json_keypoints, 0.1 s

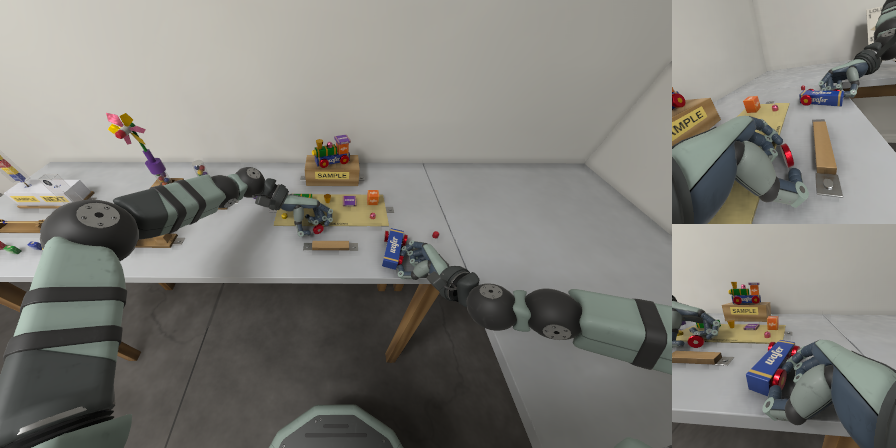R 450 -143 10, 31 72 -62, 94 -31 11, 13, tips 14 21 91, 14 55 92, 6 37 53, -8 36 47. L 542 40 9, -53 -40 -75, -51 85 -10, 25, tips 13 -13 90, 13 -65 91, 5 -37 63, -8 -34 55. Base. Head 0 47. Camera 134 -1 473, 68 0 -73, 0 -100 0
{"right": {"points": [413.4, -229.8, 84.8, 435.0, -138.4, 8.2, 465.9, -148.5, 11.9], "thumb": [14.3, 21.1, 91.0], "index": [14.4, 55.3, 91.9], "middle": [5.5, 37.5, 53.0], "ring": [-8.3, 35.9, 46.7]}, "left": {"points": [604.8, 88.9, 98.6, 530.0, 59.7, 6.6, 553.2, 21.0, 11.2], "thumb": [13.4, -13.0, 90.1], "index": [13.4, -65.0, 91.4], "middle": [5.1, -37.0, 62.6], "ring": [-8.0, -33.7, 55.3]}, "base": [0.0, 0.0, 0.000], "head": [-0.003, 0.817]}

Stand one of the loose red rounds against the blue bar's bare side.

{"right": {"points": [413.3, -230.2, 82.5, 440.8, -140.8, 6.7, 459.7, -147.0, 8.9], "thumb": [14.1, 26.1, 88.9], "index": [15.9, 46.9, 88.4], "middle": [5.5, 37.5, 52.9], "ring": [-8.4, 36.0, 46.6]}, "left": {"points": [605.0, 88.9, 98.4, 530.1, 59.8, 6.4, 553.5, 20.8, 11.1], "thumb": [13.2, -13.5, 90.8], "index": [12.8, -65.4, 91.6], "middle": [5.1, -37.0, 62.7], "ring": [-8.0, -33.8, 54.8]}}
